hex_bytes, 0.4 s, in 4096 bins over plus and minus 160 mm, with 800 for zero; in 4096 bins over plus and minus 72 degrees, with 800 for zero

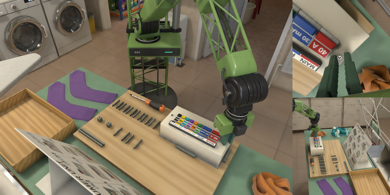R 263 627 467, 0 100 0, 95 0 31, 14. Base. Camera 720, -2 66 75, 100 3 0

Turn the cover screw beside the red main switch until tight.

80E8268028018033FFDE6800800800
